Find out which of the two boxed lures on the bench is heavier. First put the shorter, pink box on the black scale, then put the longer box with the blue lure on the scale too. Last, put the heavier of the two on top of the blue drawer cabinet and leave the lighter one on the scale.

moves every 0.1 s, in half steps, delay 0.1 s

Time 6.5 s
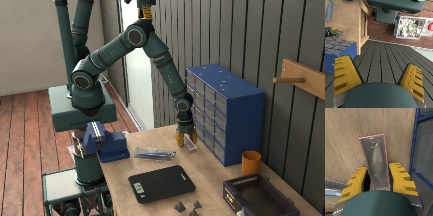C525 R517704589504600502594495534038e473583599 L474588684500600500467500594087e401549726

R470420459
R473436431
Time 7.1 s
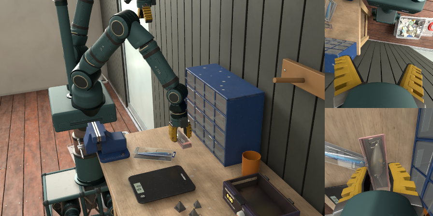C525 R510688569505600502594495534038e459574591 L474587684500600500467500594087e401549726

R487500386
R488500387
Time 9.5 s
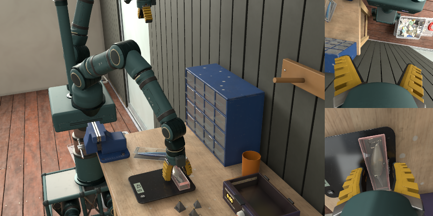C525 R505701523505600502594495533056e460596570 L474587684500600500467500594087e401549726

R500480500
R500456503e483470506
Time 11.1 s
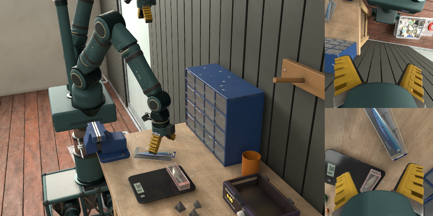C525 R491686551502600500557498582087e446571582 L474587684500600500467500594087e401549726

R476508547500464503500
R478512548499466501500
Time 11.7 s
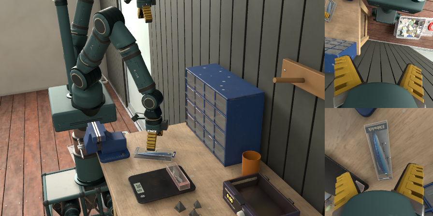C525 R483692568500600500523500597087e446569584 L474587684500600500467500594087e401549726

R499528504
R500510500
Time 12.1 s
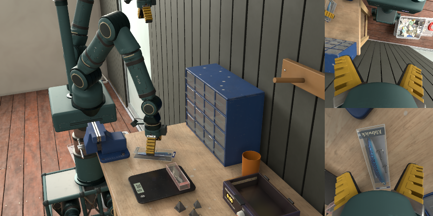C525 R482699569500600500521500598087e450573583 L474587684500600500467500594087e401549726

hold
R501516499
R503530497
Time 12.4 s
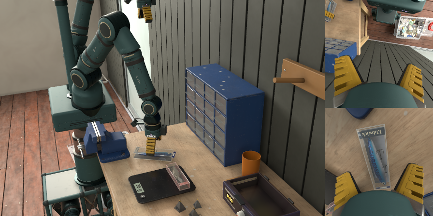C525 R482699569500600500521500598087e450573583 L474587684500600500467500594087e401549726

R503536497
R503528500
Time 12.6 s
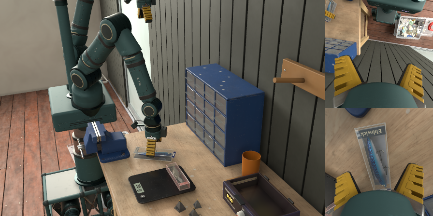C525 R482702569500600500521500598087e453575582 L474587684500600500467500594087e401549726

R499516501
hold
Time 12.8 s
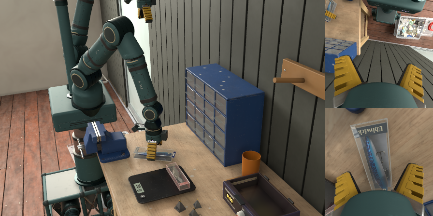C525 R483705569500600500521500598087e455577581 L474588684500600500467500594087e401549726

R500500500
R500500500500500500460
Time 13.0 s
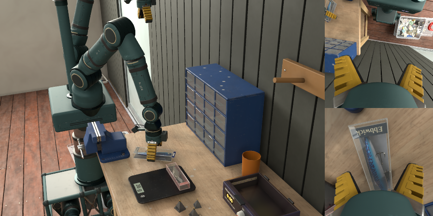C525 R482706569500600500521500598087e455578581 L474587684500600500467500594087e401549726

R500500500500500500460
R500500500500500500460
hold
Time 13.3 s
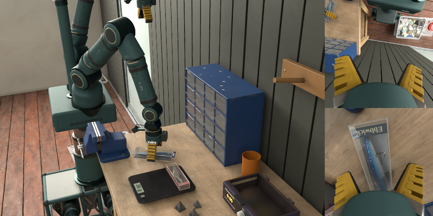C525 R482706569500600500521500598085e455578581 L474587684500600500467500594087e401549726

R500500500500500500460
R500500500500500500460
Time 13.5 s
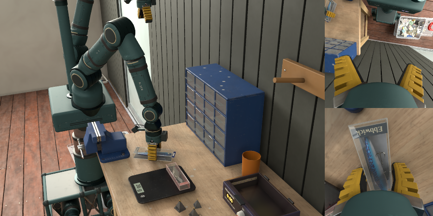C525 R482706569500600500521500598050e455578581 L474587684500600500467500594087e401549726

R500500500500500500490
R500500500500500500490
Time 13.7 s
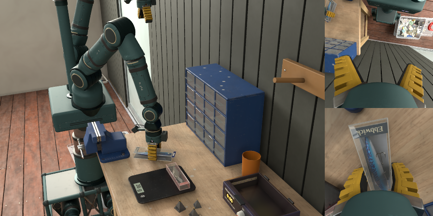C525 R482706569500600500521500598050e455578581 L474587684500600500467500594087e401549726

R500500500500500500490
hold
hold
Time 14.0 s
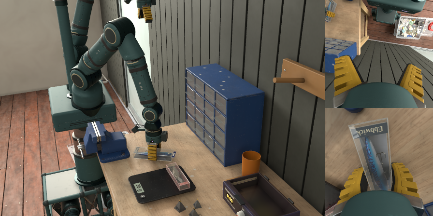C525 R482706569500600500521500598049e455578581 L474587684500600500467500594087e401549726

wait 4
R500478500
R500452497
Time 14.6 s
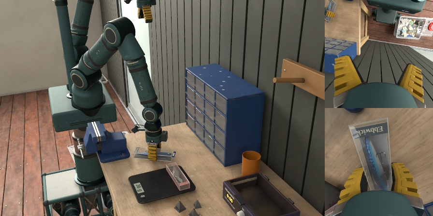C525 R482706569500600500521500598049e455578581 L474587684500600500467500594087e401549726

R500430486500508500500
R500426472500516500500
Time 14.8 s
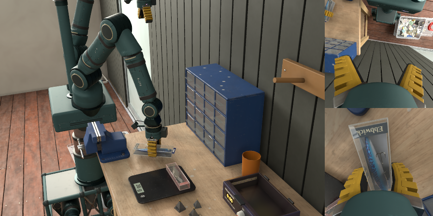C525 R482699569500600500522500598049e452574583 L474588684500600500467500594087e401549726

R501442456500526500500
R501468448500534500500
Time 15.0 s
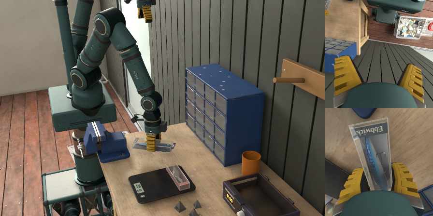C525 R482691565500600500529500596049e447569584 L474587684500600500467500594087e401549726

R503486441500538500500
R502496438500538500500
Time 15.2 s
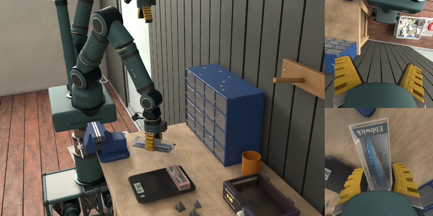C525 R483688559500600500542500591049e444568584 L474587684500600500467500594087e401549726

R501500439500538500500
R500500438500538500500
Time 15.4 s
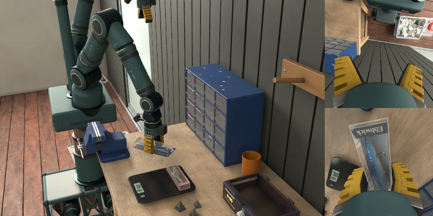C525 R483688553500600500554500584049e444570582 L474587684500600500467500594087e401549726

R501498439500536500500
R501500439500538500500
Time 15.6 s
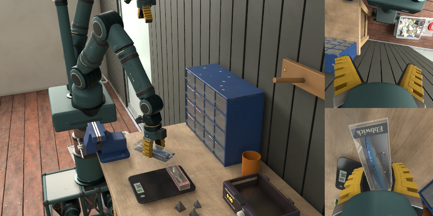C525 R483688546500600500565500576049e445571580 L474587684500600500467500594087e401549726

R502500438499538499500
R501500439500538500500e503522477
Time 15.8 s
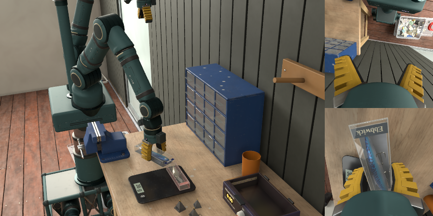C525 R483688540500600500575500566049e446573578 L474587684500600500467500594087e401549726

R501500436500538500500
R500502438500536500500
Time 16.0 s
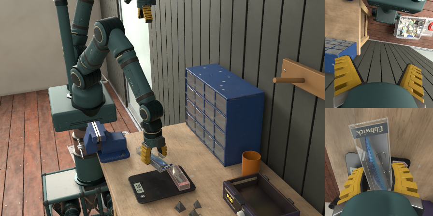C525 R483688534500600500582500557049e446576576 L474587684500600500467500594087e401549726

R501504434497534500500
R501510431497530500500
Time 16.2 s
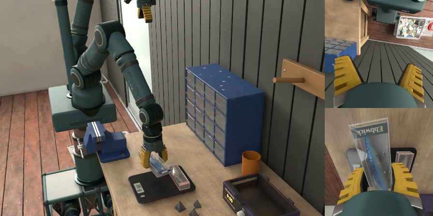C525 R483688526500600500590500543049e447579574 L474587684500600500467500594087e401549726

R501522445500518500500
R500528466
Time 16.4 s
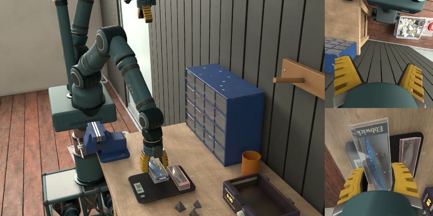C525 R484690519500600500594500534049e448582571 L474587684500600500467500594087e401549726

R500520486
hold
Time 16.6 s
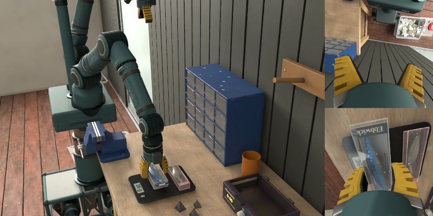C525 R484693516500600500594500533049e450586568 L474587684500600500467500594087e401549726

hold
hold
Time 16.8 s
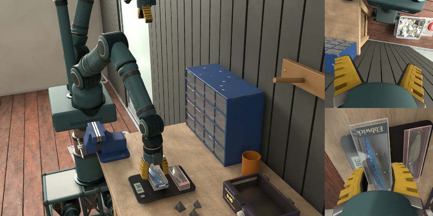C525 R484693516500600500594500533049e450587568 L474587684500600500467500594087e401549726

R500514500
R500526500
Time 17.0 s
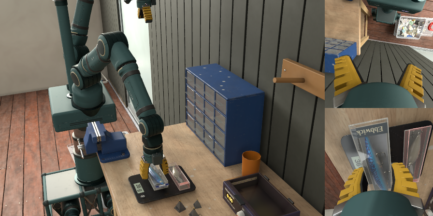C525 R484693516500600500594500533049e450587568 L474587684500600500467500594087e401549726

R500530500
R500526500
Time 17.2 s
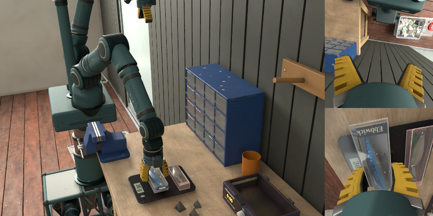C525 R484697516500600500594500533049e450589567 L474588684500600500467500594087e401549726

R500522500
R500518500500500500516
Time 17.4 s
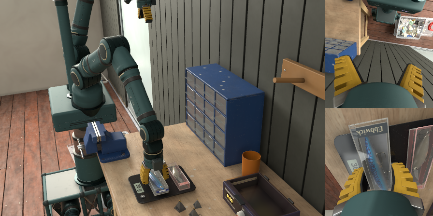C525 R484700516500600500594500533049e451591567 L474587684500600500467500594087e401549726

R500510500
hold
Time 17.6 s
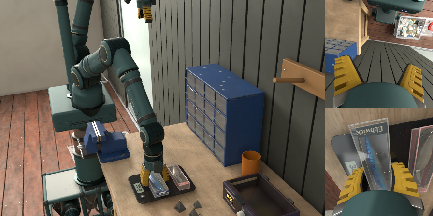C525 R484701516500600500594500533049e452592566 L474587684500600500467500594087e401549726

hold
hold
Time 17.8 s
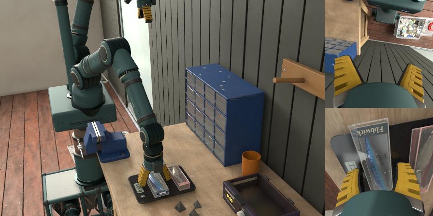C525 R484701516500600500594500533067e452592566 L474587684500600500467500594087e401549726

hold
R500482500
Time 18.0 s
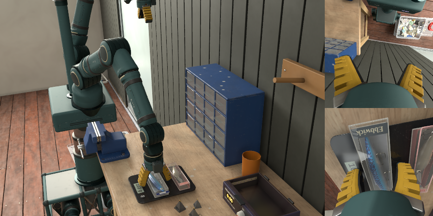C525 R484701516500600500594500533067e452592566 L474587684500600500467500594087e401549726

R501462501
R504440507
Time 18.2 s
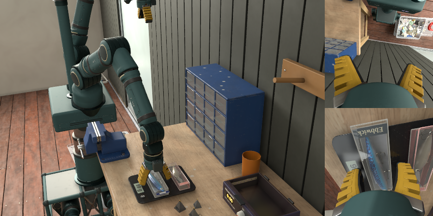C525 R484699516500600500594500533067e451592566 L474588684500600500467500594087e401549726

R510428516
R526432531
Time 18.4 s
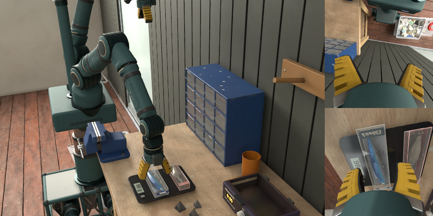C525 R484692517500600500594500533067e450588568 L474587684500600500467500594087e401549726

R537450545
R537468545
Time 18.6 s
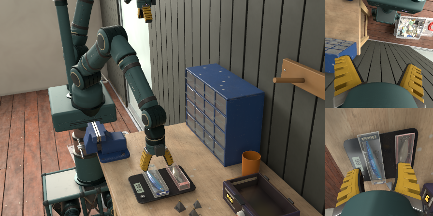C525 R487685521500600500594500533067e449583572 L474587684500600500467500594087e401549726

R524480532
R511490517
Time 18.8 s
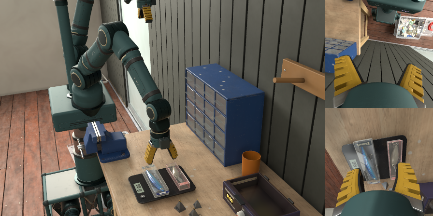C525 R491682525500600500594500533067e450580575 L474588684500600500467500594087e401549726

R506496506
hold
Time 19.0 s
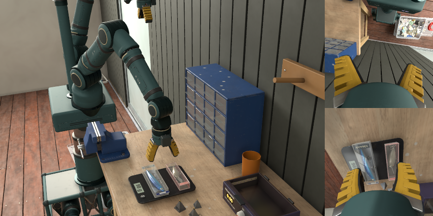C525 R492682527500600500594500533067e450578576 L474587684500600500467500594087e401549726

hold
R500500500
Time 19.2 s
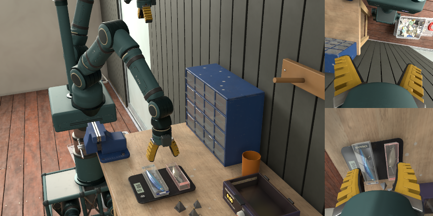C525 R492682527500600500594500533067e450578576 L474587684500600500467500594087e401549726

hold
R497500497
R486504483
R474510466
